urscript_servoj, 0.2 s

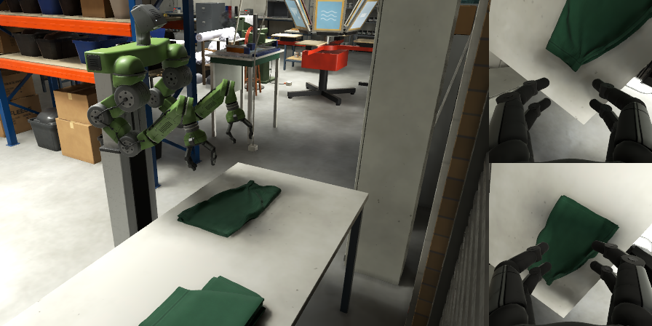R joints -6 -59 91 101 110 157 -81, 376 -174 1021, 29 0 -96, -91 -32 -28, 66, tips 18 -41 146, 18 41 147, -18 41 147, -18 -41 147. L joints -5 -48 93 86 62 -152 88, 427 175 1020, 30 0 -95, -89 -35 -28, 65, tips 19 41 147, 18 -41 147, -18 -41 147, -18 41 146. Torso joints 704. Base. Camera 1016 -1565 1702, -29 87 -41, 95 32 1
servoj([-0.1049, -1.0275, 1.5798, 1.7695, 1.9248, 2.7344, -1.4161]) # right
rq_move(122) # right
set_thumb([0.018, -0.041, 0.146]) # right
set_index([0.018, 0.041, 0.147]) # right
set_middle([-0.018, 0.041, 0.147]) # right
set_ring([-0.018, -0.041, 0.147]) # right
servoj([-0.0853, -0.8375, 1.6279, 1.5054, 1.0735, -2.6475, 1.5316]) # left
rq_move(123) # left
set_thumb([0.019, 0.041, 0.147]) # left
set_index([0.018, -0.041, 0.147]) # left
set_middle([-0.018, -0.041, 0.147]) # left
set_ring([-0.018, 0.041, 0.146]) # left
set_torso([0.704])
set_base([0.000, 0.000, 0.0000])

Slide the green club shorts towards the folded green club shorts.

servoj([-0.1047, -1.0267, 1.5824, 1.7657, 1.9244, 2.7353, -1.4169]) # right
servoj([-0.0860, -0.8363, 1.6276, 1.5038, 1.0728, -2.6473, 1.5320]) # left
set_ring([-0.018, 0.041, 0.147]) # left
set_base([0.006, -0.026, 0.1116])
